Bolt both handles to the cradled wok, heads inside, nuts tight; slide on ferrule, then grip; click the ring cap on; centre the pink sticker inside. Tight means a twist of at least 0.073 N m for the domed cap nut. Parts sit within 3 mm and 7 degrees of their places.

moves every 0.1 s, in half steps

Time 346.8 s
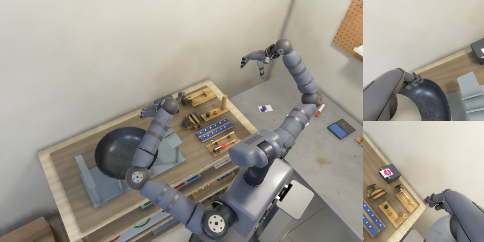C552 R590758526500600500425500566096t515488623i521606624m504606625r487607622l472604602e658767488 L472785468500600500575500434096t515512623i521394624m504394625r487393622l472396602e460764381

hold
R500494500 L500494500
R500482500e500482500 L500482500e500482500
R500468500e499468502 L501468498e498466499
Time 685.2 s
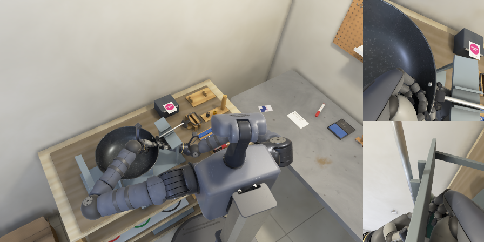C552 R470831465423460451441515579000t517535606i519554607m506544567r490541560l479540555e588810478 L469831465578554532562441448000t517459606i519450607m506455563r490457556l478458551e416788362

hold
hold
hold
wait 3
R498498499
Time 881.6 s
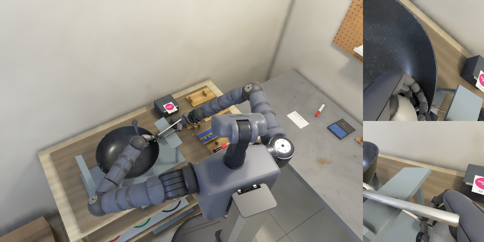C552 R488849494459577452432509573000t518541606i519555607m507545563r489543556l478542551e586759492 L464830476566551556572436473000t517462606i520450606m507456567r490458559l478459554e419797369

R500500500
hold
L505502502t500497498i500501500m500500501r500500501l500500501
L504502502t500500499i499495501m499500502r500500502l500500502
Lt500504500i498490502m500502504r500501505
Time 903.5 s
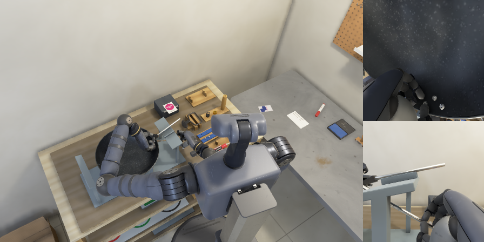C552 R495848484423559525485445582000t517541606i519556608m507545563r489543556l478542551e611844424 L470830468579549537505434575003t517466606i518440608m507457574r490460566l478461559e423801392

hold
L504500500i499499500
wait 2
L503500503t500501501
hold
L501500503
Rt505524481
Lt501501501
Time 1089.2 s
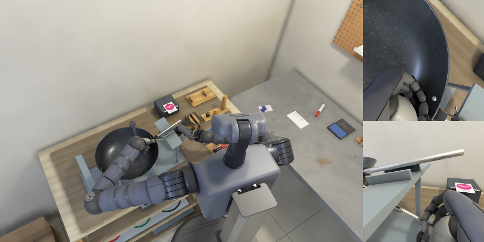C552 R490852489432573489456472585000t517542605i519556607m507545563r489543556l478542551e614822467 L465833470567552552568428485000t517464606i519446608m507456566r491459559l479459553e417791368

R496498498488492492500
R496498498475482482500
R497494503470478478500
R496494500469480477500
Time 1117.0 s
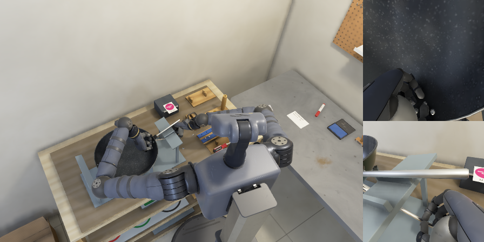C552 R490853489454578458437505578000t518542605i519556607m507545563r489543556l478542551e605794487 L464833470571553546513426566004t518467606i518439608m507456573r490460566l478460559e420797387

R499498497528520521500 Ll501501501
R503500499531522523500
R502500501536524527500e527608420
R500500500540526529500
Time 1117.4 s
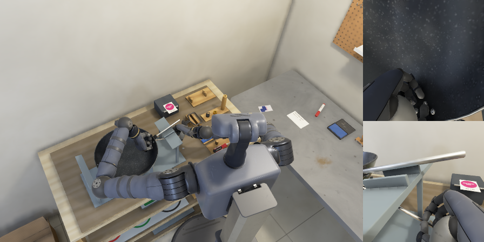C552 R489852490435575485452475584000t518542605i519556607m507545563r489543556l478542551e612814475 L464833470571553546513426566004t518467606i518439608m507456574r490460566l479461559e420797387

R500500500539526526500
R500502500533524524500 L500500500
R500502500530520520500e487572398 L502500501
R500502500530520520500 L504502502
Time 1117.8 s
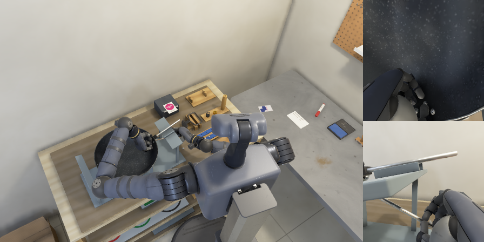C552 R489852491423563514473449581000t518542605i519556607m507545563r489543556l478542551e612833452 L464833470571553546513426566004t518467606i518439608m507456574r490460566l479461559e420797387

R500500500530520520500e469558383
R501504498520514514500
R501502498 Lt500500501i500500501
hold
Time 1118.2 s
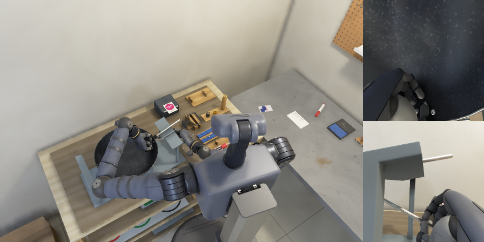C552 R489852491420554527484438576000t518542605i519556607m507545563r489543556l478542551e608841435 L464833470571553546513426566004t518467606i518439608m507456574r490460566l479461559e420797387

R500500500502500501500
R500500500
R500498500 L502500501
hold
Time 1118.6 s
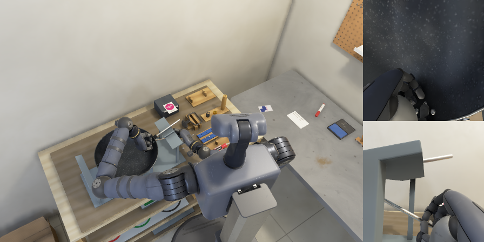C552 R489852491420554527484437576000t518542605i519556607m507545563r489543556l478542551e608841435 L464833470571553546513426566004t518467607i518440608m507456574r490460566l479461559e420797387

hold
R502500501
hold
R502500501
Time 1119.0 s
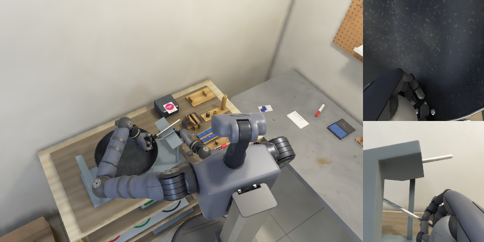C552 R489852491420554527484437576000t518542605i519556607m507545563r489543556l478542551e608841435 L465833470571553546513426566004t518467607i518440608m507456574r490460566l479461559e420797387

Li499500500
hold
Lt499500500
hold
Lt500500499
Li499499500
L502500501
Lt500500501
Lt500500501
hold
hold
L503500499
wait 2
Lt500499500i500501500
Lt500496500i500505500
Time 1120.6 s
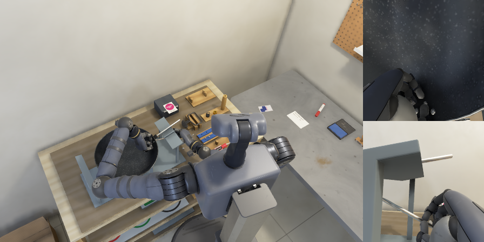C552 R489852491420554527484437576000t518542605i519556607m507545563r489543556l478542551e608841435 L465833470571553546513426566003t517466606i518439608m507456574r490460566l479461559e420797387

L502500501
Lt500501500i500505500
Li500505500
Li501505500
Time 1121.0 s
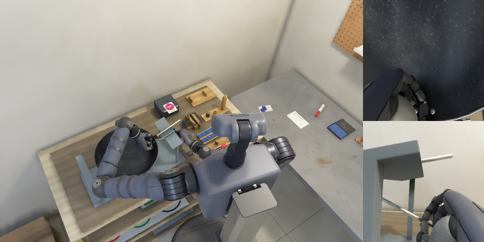C552 R489852491420554527484437576000t518542605i519556607m507545563r489543556l478542551e608841435 L465833470571553546513426566000t517465606i519445608m507456574r490460566l479461559e420797388

L502500501t501500500i500501500
Lt501496498i501502498m500500499r500499498l500500499
Lt501494497i501503497m500500497r500500497l500500497
Lt500495498r500500497l501500497
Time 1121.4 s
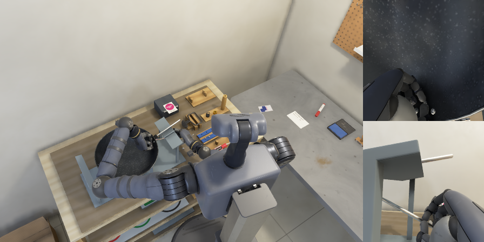C552 R489852491420554527484437576000t518542605i519556607m507545563r489543556l478542551e608841435 L465833470571553546513426566000t518465606i519446608m507456573r490460565l479461558e420797388

R500500500 Lt500495498i500505497m500500497r500500497
Lm500500497r500500497l501499498
Li501505498m500500497r500500497l500500498
Lm500500497r500500497l500500498
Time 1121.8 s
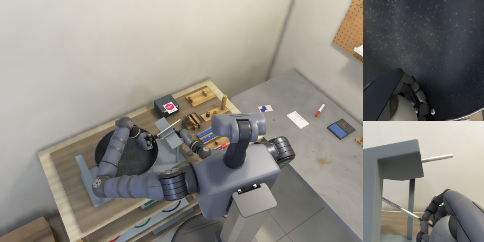C552 R489852491420554527484437576000t518542605i519556607m507545563r489543556l478542551e608841435 L465833470571553546513426566000t517465606i519446608m507456569r490460561l479460555e420797388

Lm500500497r500500497l500500498
hold
R498498499 Lm500500497r500499498l500499498
hold
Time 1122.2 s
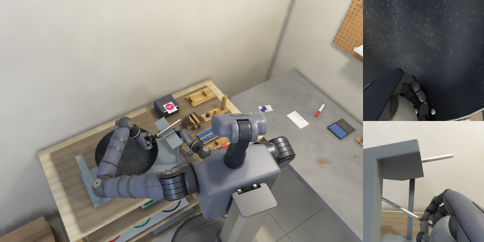C552 R489852491420554527484437576000t518542605i519556607m507545563r489543556l478542551e608841435 L465833470571553546513426566000t517465606i519446608m507456565r490460558l479460553e420797388

R496496498492494494500e511486540 L500500500510506507500
R496496498480488486500 L500500500522514514500m500499498r499499499l500499499
R498496499473482481500 L502502501530518520500
R498498499471480481500 L503502499532520521500
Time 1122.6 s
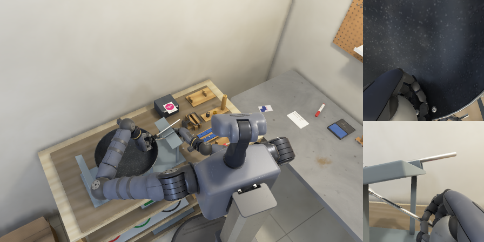C552 R489852491423563514473448581000t518542605i519556607m507545563r489543556l478542551e611836449 L465833471570553547525419553000t517464606i520447608m507455563r490459557l478459552e419796384

R498496499469478477500 L501500498536524523500i500503498r500498499
R496496498462476472500e502398626 L500502500543526526500m500500502r500499500
R498496499459474470500 L500502500546528529500
R498498499461474474500 L502500501540526527500r500500501l500500501
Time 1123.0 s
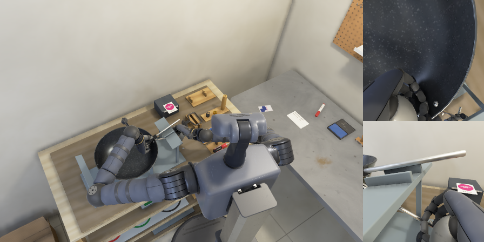C552 R489853490437576484451478585000t518542605i519556607m507545563r489543556l478542551e612816473 L464833470569552550549415521000t518464606i519446608m507455564r490458557l478459551e417794376

R498496499467478476500 L502500501536524523500
R497496501469480477500 L502500501535522520500
R498496499469480477500 L502500501529520518500
R499496502472482479500 L502500501517510510500
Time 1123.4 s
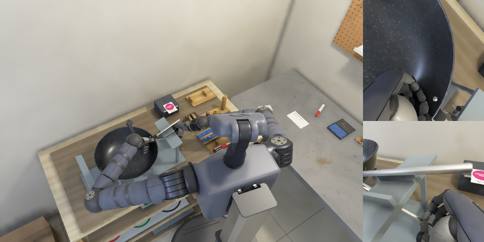C552 R490853489455578456437507577000t518542605i519556607m507545563r489543556l478542551e605794487 L464834471570551551563423491000t518464606i519446608m507455564r490458558l478459552e416791369

R498496504473484481500e461450519
R497498503473484481500e464496501 L502498501500500500500
R497500501470480480500e460524491
R498502499461476474500e439532485
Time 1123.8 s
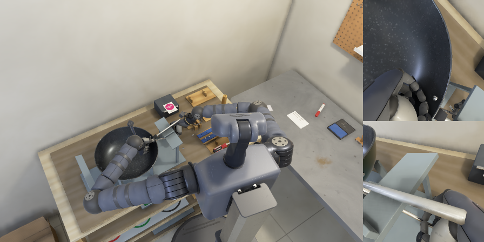C552 R490852489473572436431531565000t518542605i519556607m507545563r489543556l478542551e597790489 L464833471569550551564424488000t518463606i519446608m507455564r490458558l478459552e416791369

R498500499455472469500
R499498497461474474500
R497498497475482482500
R499500497482488487500
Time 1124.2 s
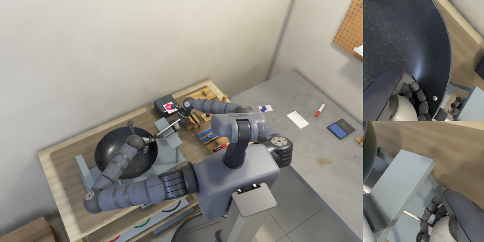C552 R491852488498555416430559540000t518542605i519556607m507545563r489543556l478542551e580793485 L464833471570550551564424488000t518463606i519446608m507455564r490458558l478459552e416791369

R498498499483490488500
R498500499483490488500 L503500499
R497502501483488488500
R499500497485490489500
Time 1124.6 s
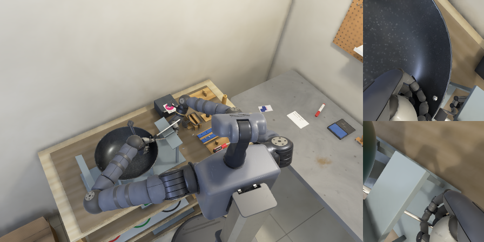C552 R491852488509543410432569526000t518542605i519556607m507545563r489543556l478542551e564792479 L464833471569550551564424488000t518463606i519446608m507455564r490458558l478459552e416791369

hold
R499498497499498497500
hold
hold
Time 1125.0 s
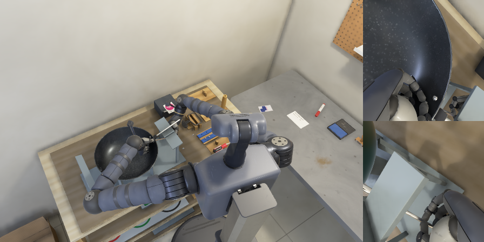C552 R491851488513539409434572522000t518542605i519556607m507545563r489543556l478542551e557791475 L464833470569550552564424488000t518463606i519446608m507455564r490458558l478459552e416791368

hold
R500502500 Lt500498499i501503499m500500501
R502502501 L502500501496498498500t500499500i500501500m500500501
R504502502 L502500501476484485500t500501500i500499500m500500499
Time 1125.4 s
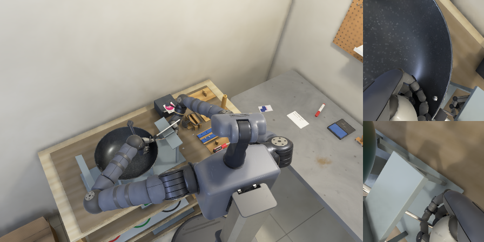C552 R491851488513539409434572522000t518542605i519556607m507545563r489543556l478542551e557791475 L464834470569551551562422492000t518464606i519446608m507455565r490458558l478459552e416791369

R501502503502502501500 L501498498458472472500t500503500i499497500m500500499e503508543
R500504504507506503500 L501496498461476476500t500504501i499496500
R503502503514508508500 L501498498474486484500t500504500
R504498500517510512500 L501500498481490489500t500502500i499496500
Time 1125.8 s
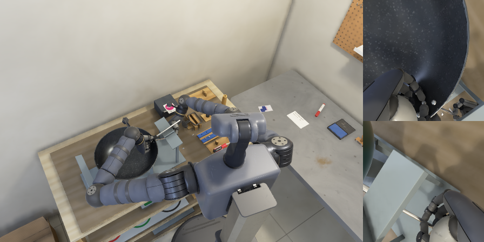C552 R491852489507546412432567529000t518542605i519556607m507545563r489543556l478542551e566793480 L465833471570552550548415521002t517467605i519444607m507455564r490458558l478459552e417793376

R502496496517512512500 L499502497483490490500
R501498498517512512500 L499502497483490488500t501502501i500496500
R501498498516512514500e559496520 L499502497483490488500
R501500498516512514500 L499502497483490490500i499495501
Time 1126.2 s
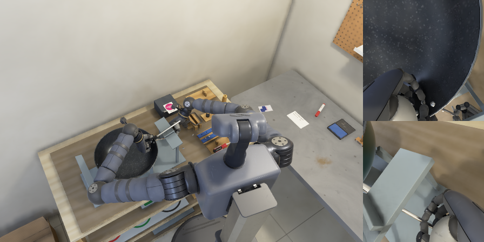C552 R491852488495557418429556543000t518542605i519556607m507545563r489543556l478542551e581793485 L465833470570552548539415535003t517467605i519443607m507455564r490458558l478459552e418794379

R500500500518514513500 L499502497481488489500
R502500501532522521500 L497502497467478481500t501502502
R502500501548530530500 L497502497451470472500i498495501
R503498497547530532500e575472514 L499502497459474475500
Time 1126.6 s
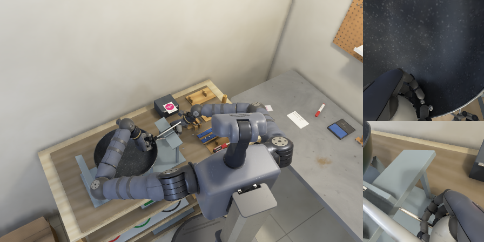C552 R491853490471574440432528568000t518542605i519556607m507545563r489543556l478542551e597791488 L465832470571553546518423561006t517468606i518439608m507455564r490458558l478459552e419796385

R501494492535522529500 L500502500480488486500i499497501
R500496491527518523500 Lt500499501m499501510r500502509l501502507
R498500495526516520500e539566472 Lt500498499i500502499r500502508
R498500499526518520500 Lt501495498i501505498m500501504r500501503l501501503
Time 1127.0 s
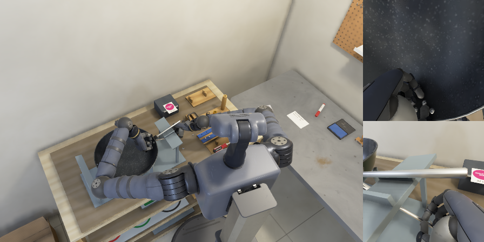C552 R490853489451578461439501579000t518542605i519556607m507545563r489543556l478542551e606795487 L464833470572553546513425565005t518467606i518439608m506457573r490460565l479461558e420796387

R500498500530520522500 Lm500500497r500500497l500500498
R500498500535524525500 L500498500t500498499m500500497r500500497l501500497
R498500499539526526500 Lt499502501i499498501m500500502r500500502l500500502
R498500499538526528500 Lm500500502r500500502l500500504
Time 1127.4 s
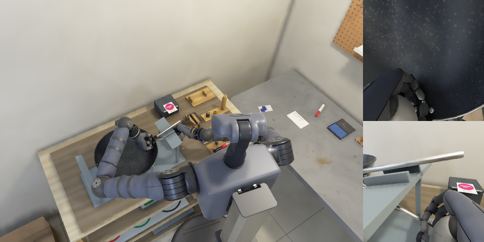C552 R490852490433573491456470584000t518542605i519556607m507545563r489543556l478542551e613818471 L465833470572553546513425565001t518465605i518441607m506457571r490460563l479461557e420796387

R500500500534524526500 L500500500m500500502r500500502
R499502497530522522500 L502502501m500500502r500500502
R498502499529520519500 Li500499500
R498502499529520519500e469560383 Lt500501501m500500502
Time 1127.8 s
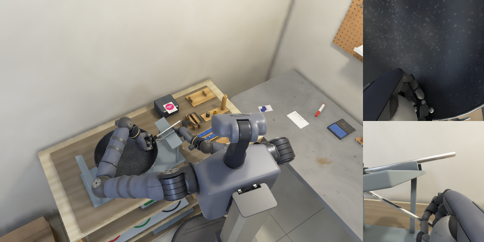C552 R489852491422560517475446580000t518542605i519556607m507545563r489543556l478542551e612836448 L465833470571553546513425565003t517466606i518440607m506457573r490460566l479461560e420796387

R499504497525518518500 L504502502
R499506497514512508500 Li500499501
hold
hold
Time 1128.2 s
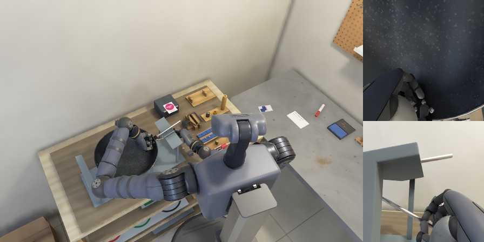C552 R489852491420554527483437576000t518542605i519556607m507545563r489543556l478542551e607842433 L465833470571553546513425565003t517466606i518439607m506457574r490460566l479461560e420796387

R499502502
R499500502500500500500 Li499499501
Lt500501502
Lt501501502
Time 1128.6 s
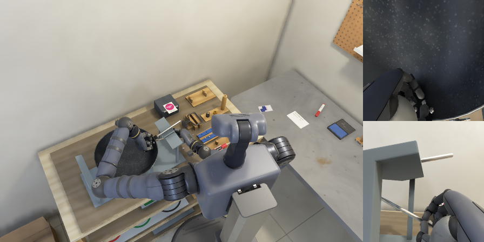C552 R489852491420554527483437576000t518542605i519556607m507545563r489543556l478542551e607842433 L465833470571553546513425565003t517467607i518439608m506457574r490460566l479461560e420796387

R500500500
L503504497t501501501
L504504495
L506504496
hold
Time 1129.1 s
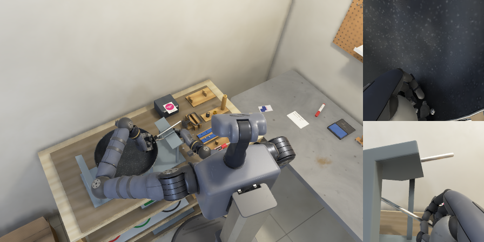C552 R489852491420554527483437576000t518542605i519556607m507545563r489543556l478542551e607842433 L465833469571553546513425565004t518467607i518439608m506457574r490460566l479461560e420796387

hold
hold
Lt500495500i501505501
Li501505500
Li501505500
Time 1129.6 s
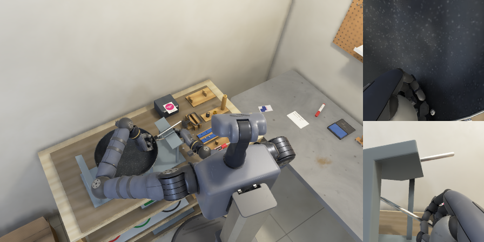C552 R489852491420554527483437576000t518542605i519556607m507545563r489543556l478542551e607842433 L465833469571553546513425565000t518464607i519444608m506457574r490460566l479461560e420796387

Lt500502500i501505500
Lt500503500i500505500
Lt500500499i500501499l500500499
Lt500496498i500502498m500500497r500500497l500500497
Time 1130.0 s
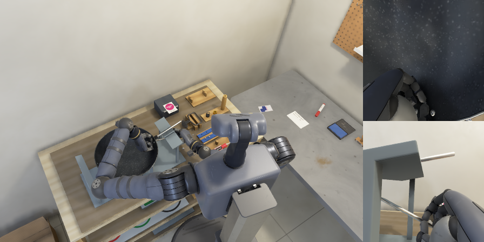C552 R489852491420554527483437576000t518542605i519556607m507545563r489543556l478542551e607842433 L465833469571553546513425565000t518466606i519447608m506457574r490460566l478461559e420796387

Lt500495497l501500497
Lt500494498i500504498m500500497r500500497
Lm500500497r500500497l501499498
Lt501495498i501504498m500500497l501500498
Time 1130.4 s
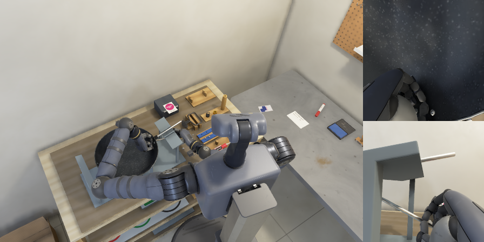C552 R489852491420554527483437576000t518542605i519556607m507545563r489543556l478542551e607842433 L465833469571553546513425565000t518464606i519446608m506457570r490460562l479460556e420797387

Lm500500497r500500497l500500498
Lt500496498m500500497r500500497l500500498
hold
Lm500499498r500499498l500499498
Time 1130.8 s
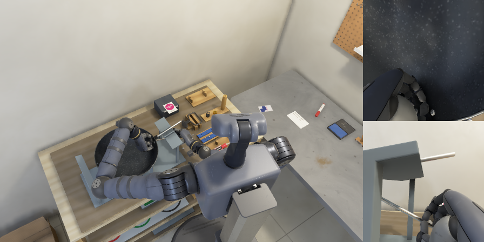C552 R489852491420554527483437576000t518542605i519556607m507545563r489543556l478542551e607842433 L465833469571553546513425565000t518464606i519446608m506456566r490460558l479459553e420797387

hold
R498500499
R496496498495498498500e506492527 L500500500505502504500
R496496500483490488500e523472576 L500502500518510513500
R497496501475484482500 L500502500529518518500
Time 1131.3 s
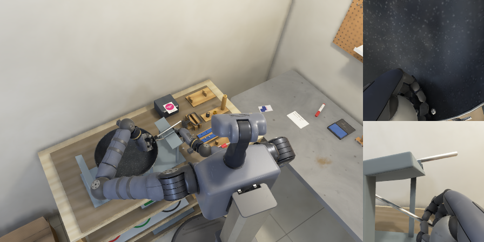C552 R489852491422560519477444580000t518542605i519556607m507545563r489543556l478542551e609839440 L465833469571553547521421557000t518464606i519446608m506456565r490459558l479459552e419796385

R498498499471482481500 L502502501531520518500
R498498499469480477500 L500502500534522522500
R498498499463476475500e507406626 L500502500540524527500
R498498499460474473500 L500502500546528529500
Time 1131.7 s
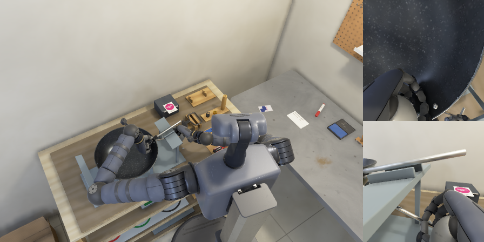C552 R489853490433573491456470585000t518542605i519556607m507545563r489543556l478542551e613825464 L465834470569552550544415528000t518464606i519446608m506456565r490459558l479459552e418794379

R498496499460474471500 L502502501543528526500
R498496499464476473500 L500502500538524524500
R497496501467478476500 L500502500536522523500
R499496502468480479500 L502502501532520521500
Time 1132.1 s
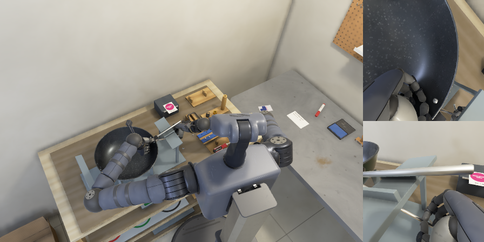C552 R490853489451578461439502579000t518542605i519556607m507545563r489543556l478542551e608802483 L465834470569551551561421495000t518464606i519446608m506456565r490459558l479459552e416791370

R498496504470482480500e459420538 L503500499518512513500
R498498504470484478500e461460518
R499498502470484478500e464498501
R500500500468480479500
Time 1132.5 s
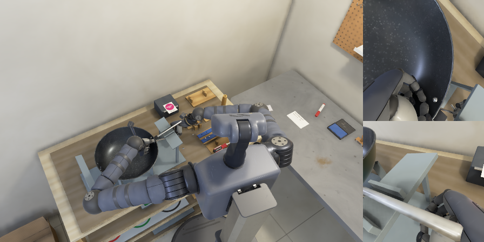C552 R490852489470573439432528567000t518541605i519556607m507545563r489543556l478542551e600792488 L465834470569550551564424488000t518464606i519446608m506456565r490459558l479459552e416790368

R497502501461476474500
R497500501457472470500
R496496498463474475500t504522485i509470467
R496498498472482483500
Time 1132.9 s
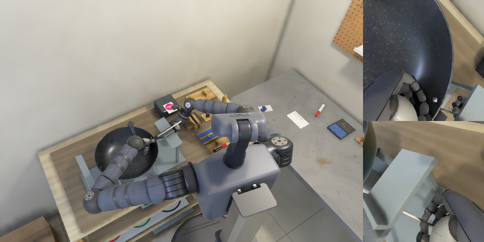C552 R491852488496556417429557542000t518542606i519556607m507545563r489543556l478542551e583793486 L465834470569550551564424489000t518464606i519446608m506456565r490459558l479459552e416790368

R498498499482488487500
R499498497483490488500
R498500499483490488500
R497502501483490488500
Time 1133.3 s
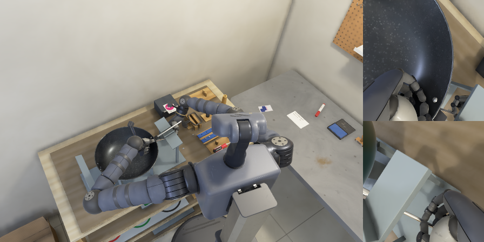C552 R491852488508545411432568528000t518542606i519556607m507545563r489543556l478542551e570793481 L465834470569550551564424489000t518464606i519446608m506456565r490459558l479459552e416790368

R498500499485490489500
R499498497
Lt499497499r499499500
hold
